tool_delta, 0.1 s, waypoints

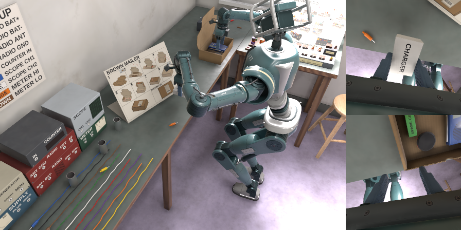R 300 937 1633, -1 100 1, 48 0 88, 64. L 47 939 1164, 0 100 0, 48 0 88, 44. Base. Camera 1083, 0 69 72, 100 0 0

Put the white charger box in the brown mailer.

R500499500500501500500 L500500500500500501490 B493431499
